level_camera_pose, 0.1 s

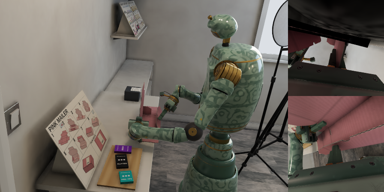R 146 695 1391, -56 71 -43, 9 57 82, 0. L 26 701 1357, 9 19 98, -100 1 9, 3. Base. Camera 1551, 3 37 93, 100 -7 0
R536674598444571457509557582000 L507675589509519598400501509003 B500500500

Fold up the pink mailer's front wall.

R541667604454571447509563577000 L507676589510520597401501510000
